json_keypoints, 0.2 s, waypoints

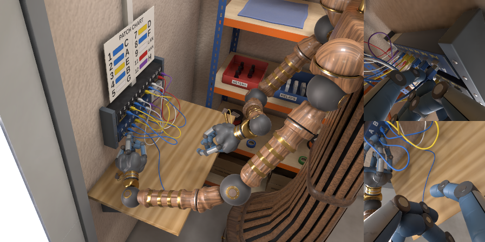R 467 243 238, 74 2 -68, -68 7 -73, 0, tips 0 17 153, 27 0 179, 0 -25 110, -27 0 179. L 784 288 212, 43 -87 22, 90 40 -16, 0, tips 0 -33 116, 11 0 180, -1 8 148, -12 0 181. Base. Camera 266 1226 1254, 22 -72 -66, -94 -34 5
{"right": {"points": [379.0, 240.9, 319.0, 474.1, 242.7, 245.2, 460.6, 244.0, 230.5], "thumb": [0.0, 17.3, 153.4], "index": [27.1, -0.2, 179.0], "middle": [0.1, -24.6, 110.2], "ring": [-27.0, 0.2, 178.8]}, "left": {"points": [732.1, 392.6, 184.9, 793.0, 291.8, 210.0, 775.0, 283.7, 213.2], "thumb": [0.0, -32.6, 116.2], "index": [10.7, 0.2, 179.9], "middle": [-0.8, 8.3, 148.1], "ring": [-11.7, -0.5, 180.8]}, "base": [0.0, 0.0, 0.000]}

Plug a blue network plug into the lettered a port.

{"right": {"points": [378.7, 241.0, 319.1, 473.9, 242.7, 245.4, 460.4, 244.0, 230.7], "thumb": [0.0, 20.6, 150.6], "index": [27.2, -0.2, 179.0], "middle": [0.1, -25.6, 112.9], "ring": [-27.7, 0.2, 178.9]}, "left": {"points": [723.3, 388.0, 187.1, 790.0, 290.7, 211.1, 772.5, 281.7, 214.7], "thumb": [0.0, -33.9, 119.5], "index": [-1.7, 0.4, 172.7], "middle": [-0.2, 16.7, 139.8], "ring": [0.2, 0.2, 174.3]}}
